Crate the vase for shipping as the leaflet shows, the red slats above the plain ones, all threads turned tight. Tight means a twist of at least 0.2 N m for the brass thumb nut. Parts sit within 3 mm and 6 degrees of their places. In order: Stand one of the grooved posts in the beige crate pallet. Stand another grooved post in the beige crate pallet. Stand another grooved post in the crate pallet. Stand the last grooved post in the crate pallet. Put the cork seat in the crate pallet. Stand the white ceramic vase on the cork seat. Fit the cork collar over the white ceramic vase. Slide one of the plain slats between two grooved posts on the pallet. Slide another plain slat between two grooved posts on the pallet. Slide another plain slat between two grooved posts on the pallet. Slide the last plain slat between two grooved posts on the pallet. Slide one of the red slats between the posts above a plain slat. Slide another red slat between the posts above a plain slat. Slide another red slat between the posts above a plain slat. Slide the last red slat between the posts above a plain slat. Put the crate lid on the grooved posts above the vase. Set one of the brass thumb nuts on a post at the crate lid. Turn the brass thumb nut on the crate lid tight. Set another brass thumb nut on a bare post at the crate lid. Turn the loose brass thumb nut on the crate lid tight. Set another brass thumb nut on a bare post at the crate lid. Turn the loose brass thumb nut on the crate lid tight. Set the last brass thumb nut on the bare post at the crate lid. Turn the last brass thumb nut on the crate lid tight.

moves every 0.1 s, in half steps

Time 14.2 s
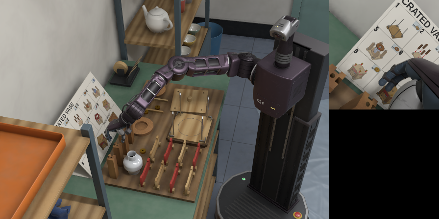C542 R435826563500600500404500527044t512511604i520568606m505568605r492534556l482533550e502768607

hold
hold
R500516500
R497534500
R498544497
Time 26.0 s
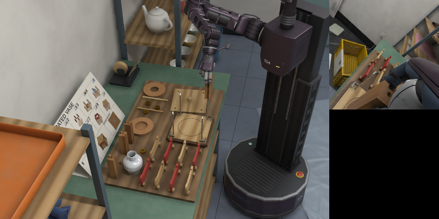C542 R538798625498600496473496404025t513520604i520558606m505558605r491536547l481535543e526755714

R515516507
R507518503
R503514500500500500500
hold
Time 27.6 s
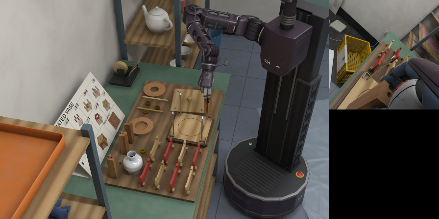C542 R538822624500600497473497404025t513520605i520557606m505558605r491536547l481535543e523765711

R502552499
R503538500e496514498
R504528502
R506520501
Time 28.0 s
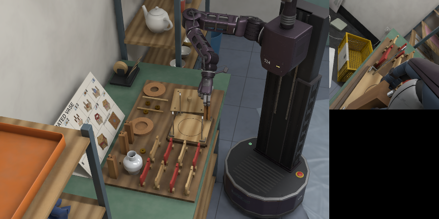C542 R538831625500600496473497404025t513520605i520557606m505558605r491536547l481535543e522769710

R506516501
R506508501
hold
hold
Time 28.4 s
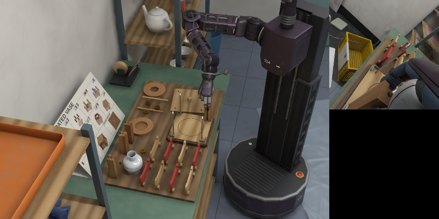C542 R538833625500600496473496404025t513520604i520558606m505558605r491536547l481535543e522771710

Rt501511497i500493498m500495498
Rt500504499i500498499m500498499
Rt500499500i500501500m500501500
Rt500497500i499503500m500503500
R503500500t500495500i499505500m500505500
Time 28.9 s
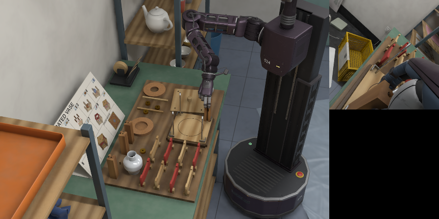C542 R538833625500600496473497404029t512518604i520560606m505560605r491536547l481535543e522771710

Rt500491500i500510500m500510500r500499504l501498502
Rt500493500i500507500m500506500r500499503l500499502
Rt500496500r500498505l500499503
Rt500499500r500500503l500499502
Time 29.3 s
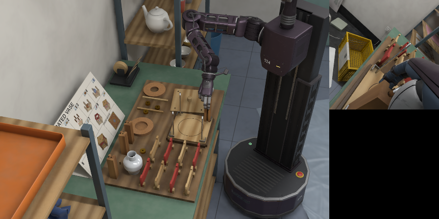C542 R538833625500600496473497404045t512511604i519568606m505568605r491535550l481534545e522771710

Ri501499500r500500503l500500502
R504496499l501499503
R504478499r500500502
R502456499l501499502
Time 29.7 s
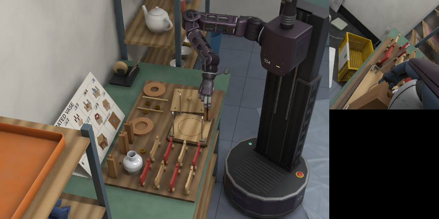C542 R538832625500600496473497404045t512510604i520568606m505568605r491535554l482533549e522770710

R502434499503500500500
R503424498506500501500r500499501l500500501
R503432498506500501500e508456501
R503452498
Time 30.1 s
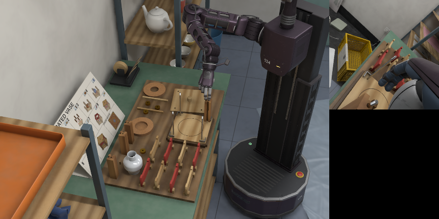C542 R538818625500600499473499404045t512510604i520567606m505568605r491534555l482533550e523762711

R502476499503500500500
hold
R502498499
hold
hold
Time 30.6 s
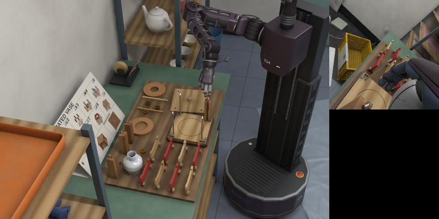C542 R538815625500600500473500404045t512510604i520567606m505568605r491534555l482533550e524760711

R502484499i500501499
R502472499
R503478500
R503492500
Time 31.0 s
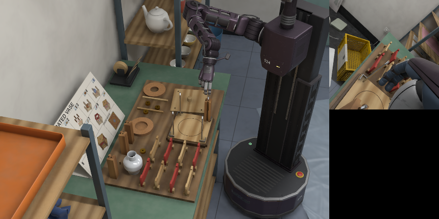C542 R538811625500600500473500404045t512510604i520568605m505568605r491534555l482533550e524759711

hold
hold
B502501500
B509506500
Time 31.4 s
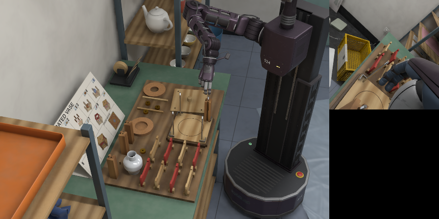C542 R538811625500600500473500404045t512510604i520568605m505568605r491534555l482533550e524759711

B520512500
B530518500
B538523500
B545528500
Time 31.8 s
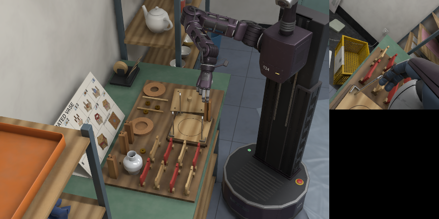C542 R534811608500600500473500404045t512510604i520568605m505568605r491534555l482533550e521759697

B550531500
B554533501
B555533501
B554533500
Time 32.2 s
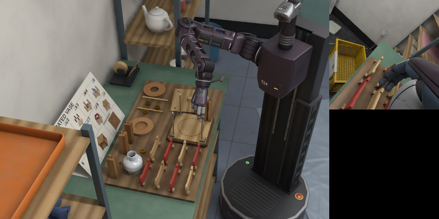C542 R527811581500600500473500404045t512510604i520568605m505568605r491534555l482533550e514759671

B551531500
B546528500
B540524500
B533520500
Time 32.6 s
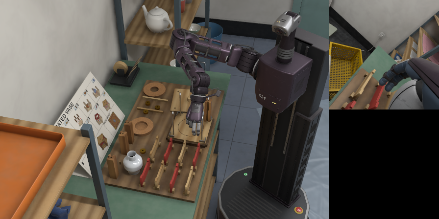C542 R521811559500600500473500404045t512510604i520568605m505568605r491534555l482533550e508759648

B524515500
B513508500
hold
hold
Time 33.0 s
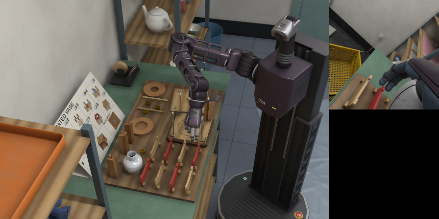C542 R520811553500600500473500404045t512510604i520568605m505568605r491534555l482533550e506759640

hold
hold
hold
hold
